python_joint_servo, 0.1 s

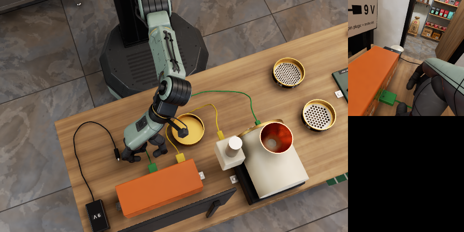R joints 6 25 84 -35 -87 87, 714 -180 48, 34 -1 -94, -2 -100 0, 22, tips 25 26 130, 23 82 131, 8 53 89, -13 48 80. Torso joints 665. Base. Camera 1010 -160 1187, -33 8 -94, 30 95 -2
arm.servo_j([0.103, 0.444, 1.466, -0.616, -1.516, 1.510])
arm.gripper.move(0.022)
arm.move_thumb(0.025, 0.026, 0.130)
arm.move_index(0.023, 0.082, 0.131)
arm.move_middle(0.008, 0.053, 0.089)
arm.move_ring(-0.013, 0.048, 0.080)
torso.move(0.665)
base.move(0.000, 0.000, 0.000)

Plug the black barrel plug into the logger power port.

arm.servo_j([0.165, 0.391, 1.566, -0.572, -1.505, 1.407])
arm.gripper.move(0.017)
arm.move_thumb(0.022, 0.031, 0.129)
arm.move_index(0.023, 0.080, 0.130)
arm.move_middle(0.007, 0.053, 0.089)
arm.move_ring(-0.013, 0.049, 0.079)
